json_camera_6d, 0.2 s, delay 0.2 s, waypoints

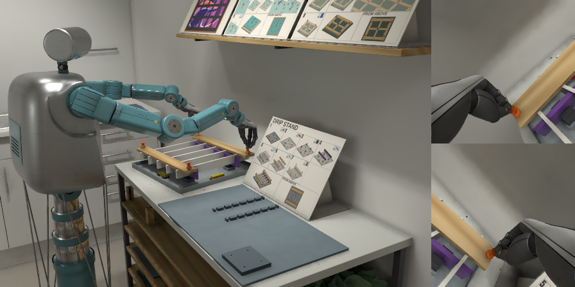R 142 6 1934, 10 94 33, 80 -27 54, 0, tips 14 44 123, 22 50 125, 5 49 124. L -96 -79 2244, 10 94 33, -85 25 -47, 0, tips 13 -45 122, 21 -49 125, 4 -49 124. Base. Camera 687, -2 -96 -28
{"right": {"position": [0.142, 0.006, 1.934], "rotation": [-0.599, -0.213, 0.772, 0.795, -0.273, 0.541], "gripper": 0.000, "thumb": [0.014, 0.044, 0.123], "index": [0.022, 0.050, 0.125], "middle": [0.005, 0.049, 0.124]}, "left": {"position": [-0.096, -0.079, 2.244], "rotation": [0.524, 0.234, -0.819, -0.846, 0.254, -0.469], "gripper": 0.000, "thumb": [0.013, -0.045, 0.122], "index": [0.021, -0.049, 0.125], "middle": [0.004, -0.049, 0.124]}, "base": [0.000, 0.000, 0.000]}

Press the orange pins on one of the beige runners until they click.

{"right": {"position": [0.142, 0.017, 1.936], "rotation": [-0.590, -0.207, 0.781, 0.802, -0.265, 0.535], "gripper": 0.000, "thumb": [0.017, 0.061, 0.116], "index": [0.020, 0.038, 0.119], "middle": [0.005, 0.044, 0.122]}, "left": {"position": [-0.096, -0.075, 2.245], "rotation": [0.526, 0.234, -0.818, -0.846, 0.245, -0.473], "gripper": 0.000, "thumb": [0.017, -0.059, 0.116], "index": [0.020, -0.038, 0.119], "middle": [0.005, -0.044, 0.122]}, "base": [0.000, 0.000, 0.000]}
